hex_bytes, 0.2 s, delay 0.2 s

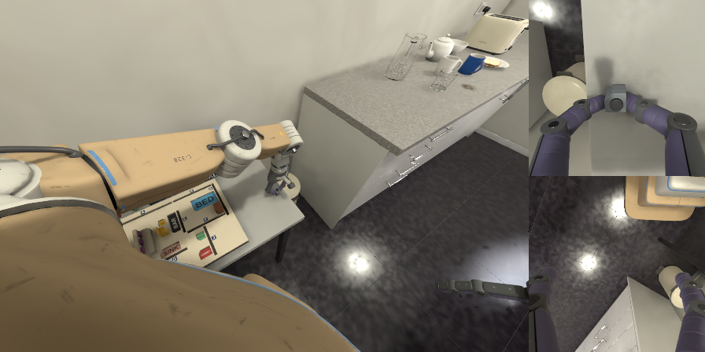R 390 384 11, 0 100 0, -88 0 48, 126, tips 0 -74 146, 0 74 147. L 50 641 427, 0 100 1, -81 0 -59, 15, tips 0 15 145, 0 -17 146. Base. Head 29 52. Camera 663, 0 79 62, 100 0 0

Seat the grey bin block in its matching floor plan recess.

8008008008008008000008008008008008008007E88326AD7FA8007E2FF9800800800800800800800800800800800
